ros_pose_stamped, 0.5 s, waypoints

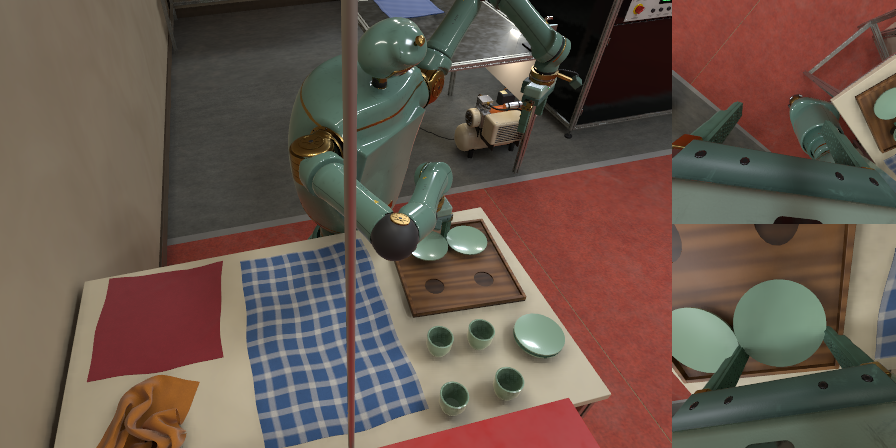R 327 -64 847, 0 0 -100, -58 -81 0, 103. L 390 373 1031, 1 0 -100, 0 -100 0, 110. Base. Camera 734 -900 1774, -47 55 -69, 77 64 -2
right_pose: {position: {x: 0.3266, y: -0.0639, z: 0.8473}, orientation: {x: -0.952, y: 0.305, z: 0.001, w: 0.001}}
right_gripper: {position: 0.1031}
left_pose: {position: {x: 0.3903, y: 0.3726, z: 1.0306}, orientation: {x: 1.000, y: -0.001, z: 0.003, w: 0.001}}
left_gripper: {position: 0.1100}
base: {forward: 0.0000, left: 0.0000, turn_left: 0.000}

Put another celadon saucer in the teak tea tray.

right_pose: {position: {x: 0.3069, y: -0.0626, z: 0.8384}, orientation: {x: -0.947, y: 0.320, z: 0.001, w: 0.001}}
right_gripper: {position: 0.0947}
left_pose: {position: {x: 0.3903, y: 0.3728, z: 1.0305}, orientation: {x: 1.000, y: -0.001, z: 0.003, w: 0.001}}
base: {forward: 0.0003, left: 0.0000, turn_left: 0.000}
